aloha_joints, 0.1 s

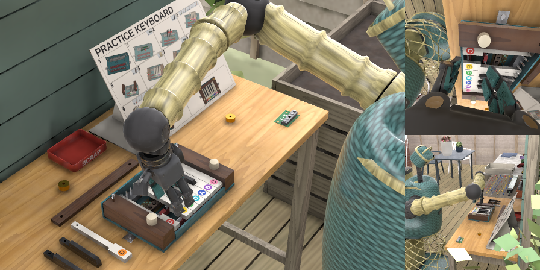R joints 109 -1 90 105 -67 -102 -153, 476 224 92, 0 -31 -95, 98 -20 6, 55. Torso joints 430. Camera -189 1017 1049, 47 -64 -61, -80 -60 0
[1.898, -0.014, 1.567, 1.825, -1.174, -1.782, -2.671, 0.49, 0.430]

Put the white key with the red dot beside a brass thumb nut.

[1.890, -0.020, 1.555, 1.824, -1.178, -1.786, -2.871, 0.49, 0.429]
